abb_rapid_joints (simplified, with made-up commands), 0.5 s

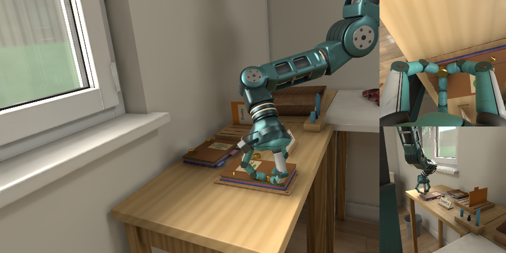R joints -13 16 65 40 -87 80, 426 151 21, 0 0 -100, 32 -95 0, 19, tips 0 -19 135, 15 8 136, -16 9 135. Torso joints 811. Base. Camera 509 811 374, 14 -95 -28, -99 -11 -12
MoveAbsJ [-12.8,15.7,65.2,40.1,-86.7,79.9], v10, fine, tool0;
g_MoveTo 19.4;
Set_thumb [0.0,-18.6,135.4];
Set_index [14.7,8.5,135.6];
Set_middle [-16.0,9.2,135.2];
Set_torso [811.3];
Set_base [0.0,0.0,0.0];

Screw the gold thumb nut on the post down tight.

MoveAbsJ [-18.5,29.8,41.7,19.6,-106.2,30.2], v200, fine, tool0;
g_MoveTo 22.8;
Set_thumb [0.0,-21.6,135.4];
Set_index [15.9,9.0,135.3];
Set_middle [-17.5,9.5,134.2];
